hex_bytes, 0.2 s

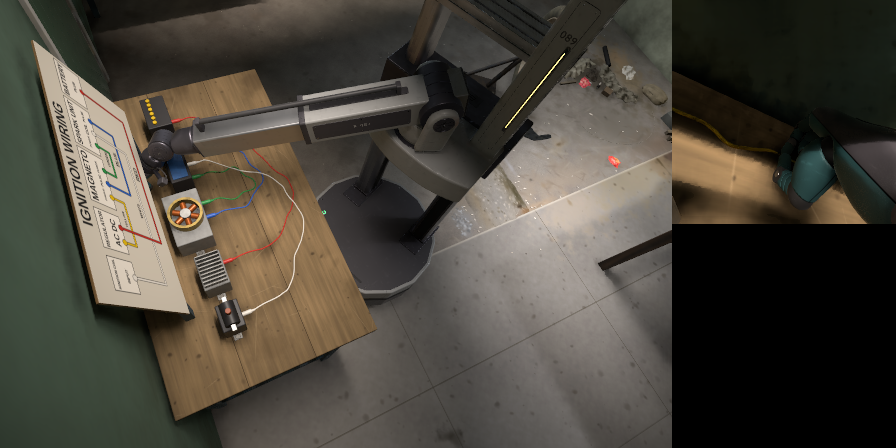R -446 1204 582, -2 98 -19, -97 -7 -25, 0, tips 18 41 102, 20 52 103, 7 33 79, -9 29 72, -17 31 62. Base. Camera 2019, 13 91 40, 99 -14 0

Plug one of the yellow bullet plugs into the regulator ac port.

8FE7C4828800800800FFF8008008008008008008017F67DF8027F47D87FE7FA7ED800800800
